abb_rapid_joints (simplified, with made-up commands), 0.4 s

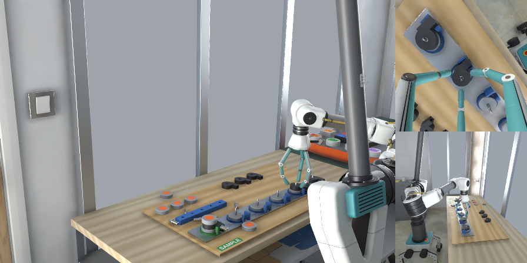R joints 111 71 -82 125 99 -101 -60, 527 -334 63, 3 -1 -100, -42 91 -3, 50, tips 0 -32 199, 27 15 199, -27 16 199. Torso joints 194. Base. Camera -555 967 742, 77 -58 -28, -60 -80 1
MoveAbsJ [110.6,70.8,-82.0,125.0,99.3,-101.2,-59.6], v10, fine, tool0;
g_MoveTo 50.2;
Set_thumb [0.0,-32.1,199.0];
Set_index [26.5,15.4,199.4];
Set_middle [-27.3,16.1,199.0];
Set_torso [193.7];
Set_base [0.0,0.0,0.0];

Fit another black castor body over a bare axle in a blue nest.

MoveAbsJ [111.8,58.8,-82.9,106.6,98.2,-103.2,-65.5], v200, fine, tool0;
g_MoveTo 55.8;
Set_thumb [0.0,-34.3,199.0];
Set_index [29.6,16.9,199.2];
Set_middle [-29.6,17.6,199.3];
Set_torso [194.7];
Set_base [0.0,-0.1,0.0];
